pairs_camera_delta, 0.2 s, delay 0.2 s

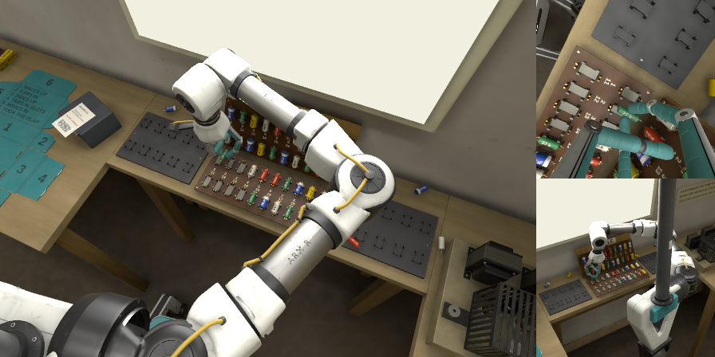R -121 -63 965, 5 37 93, 37 -87 32, 37, tips 0 53 154, 10 5 200, -10 4 200. Base. Camera 873, -2 -47 -88

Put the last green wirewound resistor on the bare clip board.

position x=+14 y=+13 z=+4 rotation rx=-1.0 ry=+0.6 rz=-0.3 grip=-15 thumb thumb_x=+0 thumb_y=+0 thumb_z=+0 index index_x=-7 index_y=-1 index_z=-2 middle middle_x=+7 middle_y=-2 middle_z=-2 | base forward=+0 left=+0 turn_left=+0.0
